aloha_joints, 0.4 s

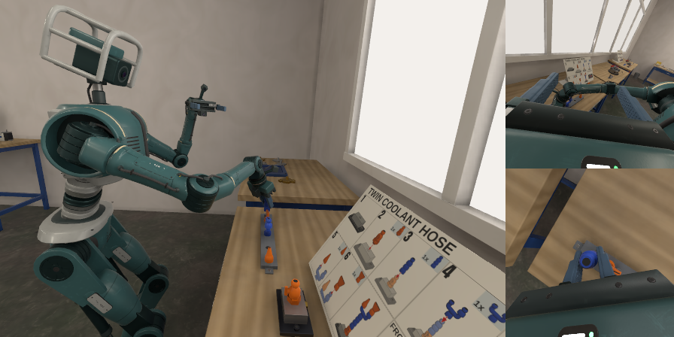R joints 64 16 -66 72 -130 70 24, 623 -40 74, 42 21 -88, 44 -90 -1, 25. L joints 47 30 3 121 -81 78 -6, 409 130 461, 30 -95 -7, -95 -30 4, 110. Torso joints 384. Base. Camera 285 -912 455, 28 93 -24, 96 -28 3
[0.829, 0.518, 0.058, 2.118, -1.411, 1.365, -0.111, 1.00, 1.118, 0.282, -1.156, 1.258, -2.262, 1.230, 0.424, 0.23, 0.384, 0.000, 0.000, 0.000]

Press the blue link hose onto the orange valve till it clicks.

[0.829, 0.518, 0.058, 2.118, -1.411, 1.365, -0.110, 1.00, 1.158, 0.454, -1.094, 1.476, -2.216, 1.379, 0.528, 0.00, 0.384, 0.000, 0.000, 0.000]
